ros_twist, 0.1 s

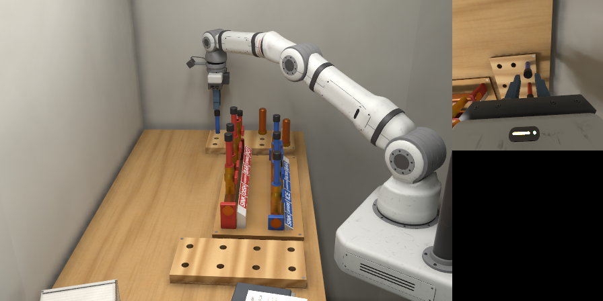R 789 -148 135, 1 0 -100, 54 -84 0, 30. Base. Camera -246 1136 749, 55 -71 -43, -80 -61 -2

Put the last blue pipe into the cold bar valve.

twist: {linear: {x: -0.003, y: -0.009, z: -0.069}, angular: {x: 0.00, y: 0.00, z: 0.00}}
gripper: {position: 0.030}
cmd_vel: {linear: {x: 0.000, y: 0.000}, angular: {z: 0.00}}
